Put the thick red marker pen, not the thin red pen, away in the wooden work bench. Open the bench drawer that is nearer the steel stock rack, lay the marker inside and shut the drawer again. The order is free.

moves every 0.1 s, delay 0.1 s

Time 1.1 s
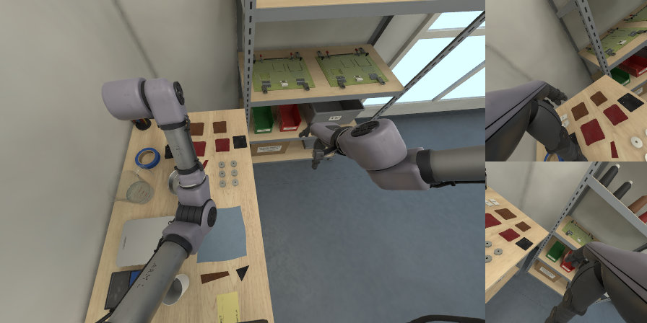C564 R553612318500600500490500599096t515488623i526605624m505606625r484606622l460602603e601507255 L447607342502600502511502401096t515512623i526395624m505394625r484394622l460398603e468618269

hold
B500499501
B500497505
B500493511
B500489517
B501486522
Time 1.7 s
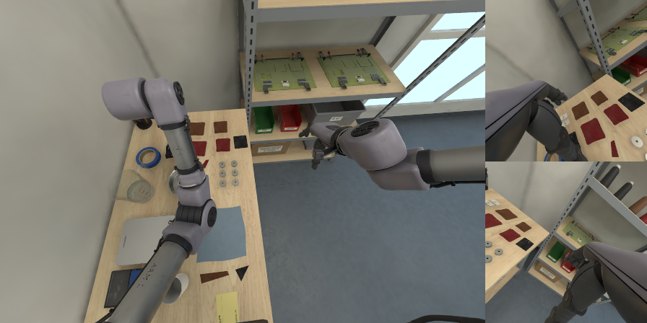C564 R553612318500600500490500599096t515488623i526605624m505606625r484606622l460602603e601507255 L447607342502600502511502401096t515512623i526395624m505394625r484394622l460398603e468618269

B501483527
B501479533
B501475538
B501472542
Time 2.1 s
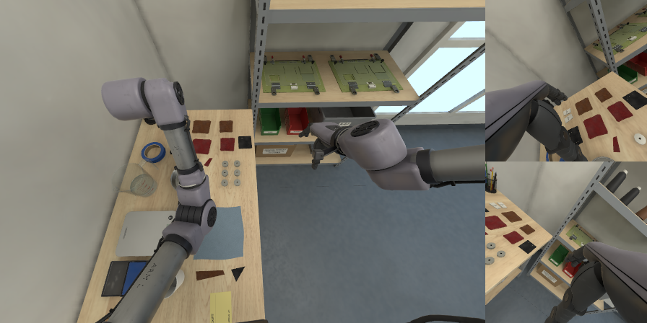C564 R553612318500600500490500599096t515488623i526605624m505606625r484606622l460602603e601507255 L447606342502600502511502401096t515512623i526395624m505394625r484394622l460398603e468619269

B501470547
B502466553
B502464556
B503460562
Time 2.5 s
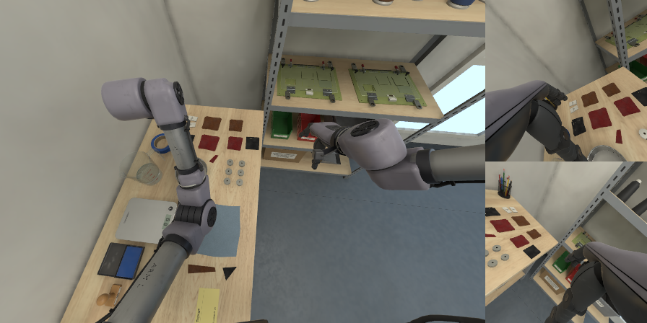C564 R553612318500600500490500599096t515488623i526605624m505606625r484606622l460602603e601507255 L447607342502600502511502401096t515512623i526395624m505394625r484394622l460398603e468619269

B503458565
B503456570
B504454573
B504452575
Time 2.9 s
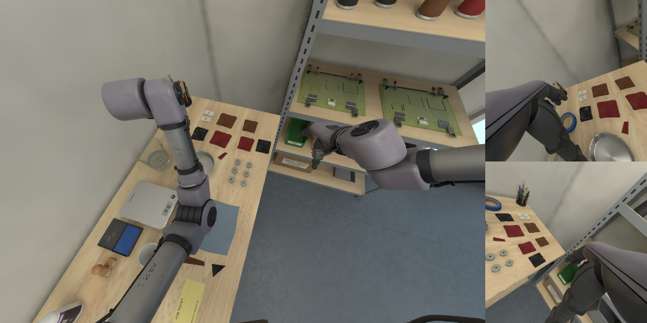C564 R553612318500600500490500599096t515488623i526605624m505606625r484606622l460602603e601507255 L447607342502600502511502401096t515512623i526395624m505394625r484394622l460398603e468619269

B504450578
B504447582
B505446583
B505446584
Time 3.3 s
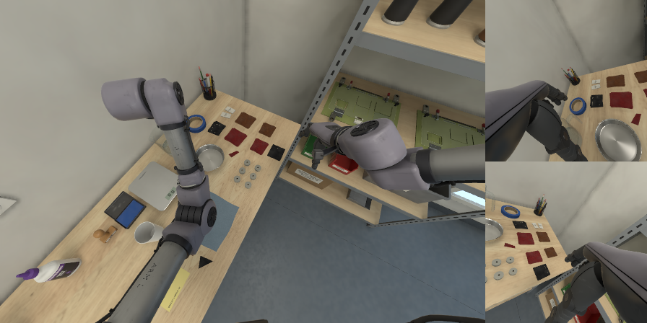C564 R553612318500600500490500599096t515488623i526605624m505606625r484606622l460602603e601506255 L447607342502600502511502401096t515512623i526395624m505394625r484394622l460398603e468619269

B505445586
B505444588
B505442591
B505443589
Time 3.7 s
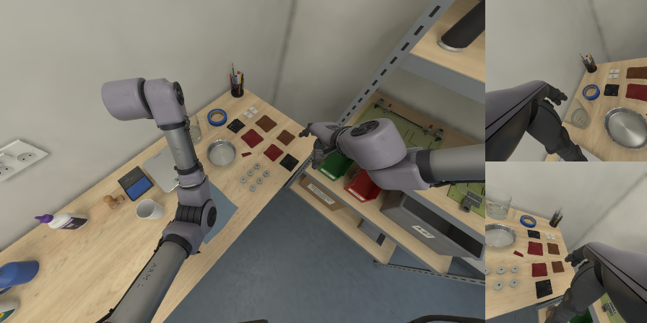C564 R553612318500600500490500599096t515488623i526605624m505606625r484606622l460602603e601506255 L447607342502600502511502401096t515512623i526395624m505394625r484394622l460398603e468619269

B505443590
B505443590
B506442590
B505444587
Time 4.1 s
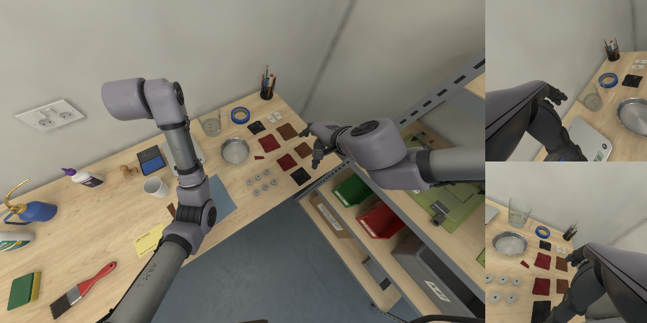C564 R553612318500600500490500599096t515488623i526605624m505606625r484606622l460602603e602506259 L447607342502600502511502401096t515512623i526395624m505394625r484394622l460398603e468619268

B505444587
B505445585
B505446583
B504448582
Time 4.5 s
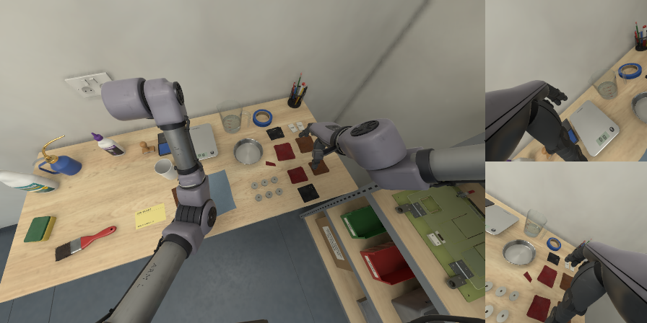C564 R553612318500600500490500599096t515488623i526605624m505606625r484606622l460602603e601506255 L447607342502600502511502401096t515512623i526395624m505394625r484394622l460398603e468619269

B504450579
B504451578
B504454572
B503456569
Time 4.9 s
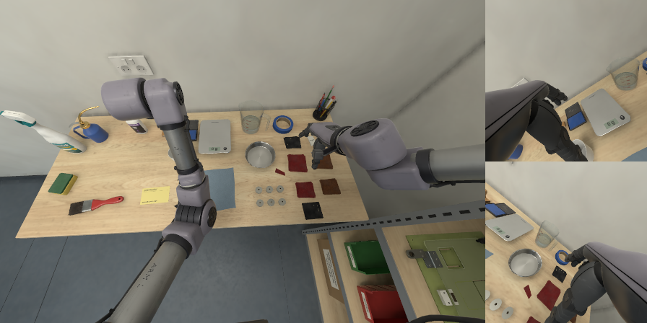C564 R553612318500600500490500599096t515488623i526605624m505606625r484606622l460602603e601506255 L447607342502600502511502401096t515512623i526395624m505394625r484394622l460398603e467619269

B503457566
B503459563
B502463558
B502466554
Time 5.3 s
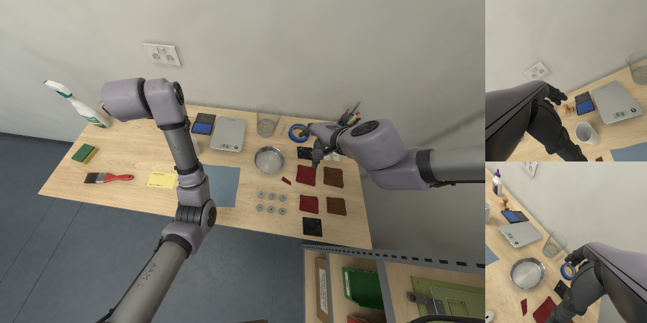C564 R553612318500600500490500599096t515488623i526605624m505606625r484606622l460602603e602506258 L447607342502600502511502401096t515512623i526395624m505394625r484394622l460398603e468619268

B502468550
B502471545
B501474540
B501478535
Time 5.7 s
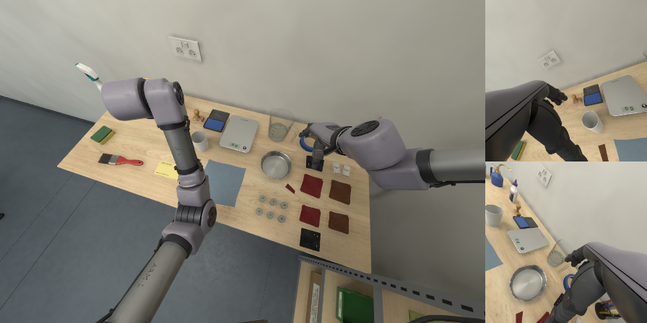C564 R553612318500600500490500599096t515488623i526605624m505606625r484606622l460602603e601507257 L447607342502600502511502401096t515512623i526395624m505394625r484394622l460398603e468619268

B500481530
B500485524
B500488519
B500492513
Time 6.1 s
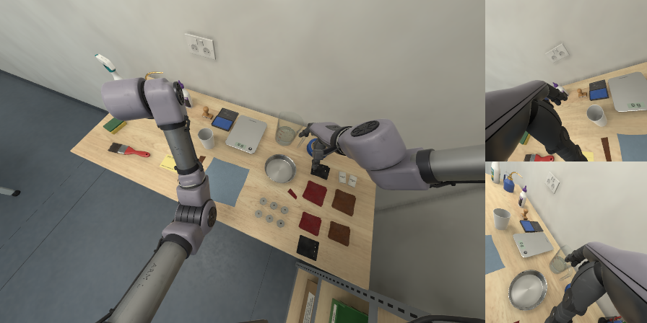C564 R553612318500600500490500599096t515488623i526605624m505606625r484606622l460602603e601507255 L447607342502600502511502401096t515512623i526395624m505394625r484394622l460398603e468619269

B500495508
hold
hold
hold
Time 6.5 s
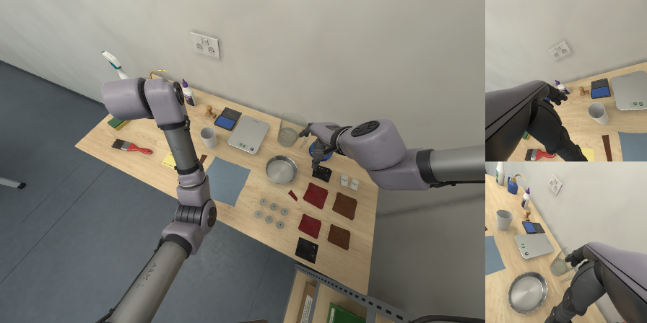C564 R553612318500600500490500599096t515488623i526605624m505606625r484606622l460602603e601507255 L447607342502600502511502401096t515512623i526395624m505394625r484394622l460398603e468618269

B502498502
B509491509
B517483517
B520479520
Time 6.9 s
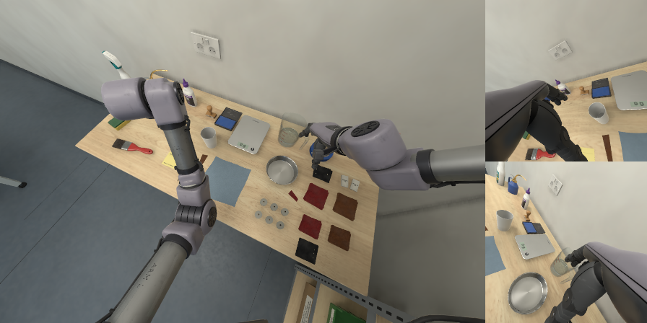C564 R553612318500600500490500599096t515488623i526605624m505606625r484606622l460602603e602507255 L447607342502600502511502401096t515512623i526395624m505394625r484394622l460398603e468618269

B515484515
hold
hold
hold
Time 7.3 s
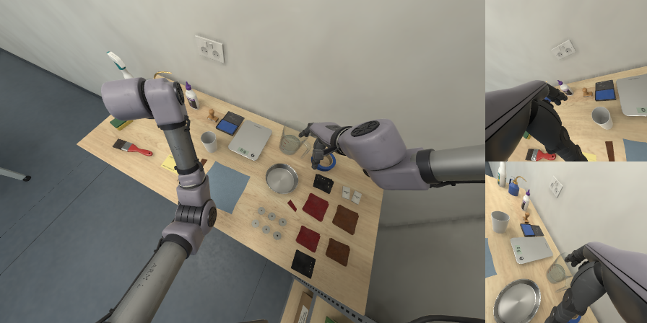C564 R553612318500600500490500599096t515488623i526605624m505606625r484606622l460602603e601507255 L447606342502600502511502401096t515512623i526395624m505394625r484394622l460398603e467619268

hold
hold
hold
hold
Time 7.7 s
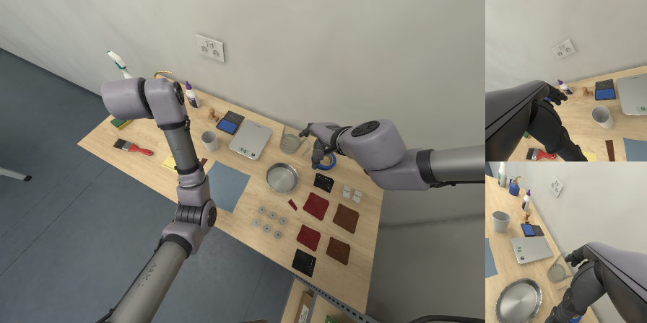C564 R553612318500600500490500599096t515488623i526605624m505606625r484606622l460602603e601507255 L447607342502600502511502401096t515512623i526395624m505394625r484394622l460398603e468618269

Lr500501500
Lr502518501l501505503
Lr504548490l507532506
Lr505562461l512559488
Lr503544449l511556462
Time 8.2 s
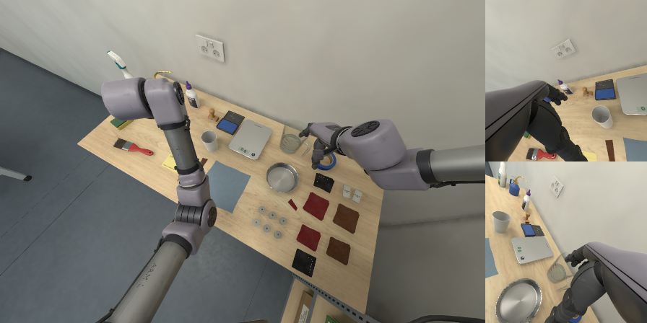C564 R553612318500600500490500599096t515488623i526605624m505606625r484606622l460602603e601507255 L447607342502600502511502401096t515512623i526395624m505394625r486415622l462408608e468618269

Lr501518461l505530452
Lr500503480l501507468
Lr500500492l500500490
Lr500500495l500500496
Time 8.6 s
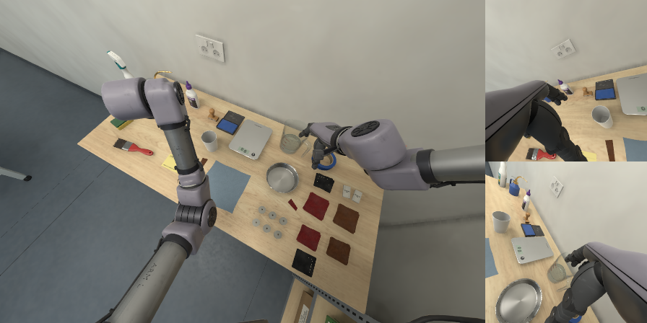C564 R553612318500600500490500599096t515488623i526605624m505606625r484606622l460602603e601507255 L447607342502600502511502401096t515512623i526395624m505394625r489460571l473463563e468618269

Rr500499500
Rr502482501l501495503
Rr504452489l507468506
Rr505438461l512441488
